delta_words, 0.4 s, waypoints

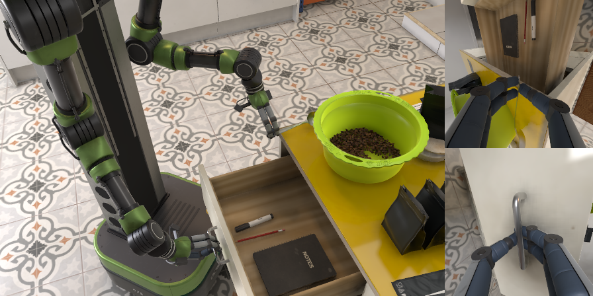R -98 1092 657, 88 38 28, 36 -93 11, 0, tips 0 -3 143, 12 2 144, -12 2 144. L 93 935 968, 33 67 -66, -8 72 69, 0, tips 0 7 144, 12 -8 146, -12 -8 146. Camera 1173, -5 71 70, 100 7 0

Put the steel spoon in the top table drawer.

R left 4 up 3 near 2 tipaway 0t500525482i500481489m500481489 L left 61 up 15 near 65 tipaway 0t500491496i500510496m500510496
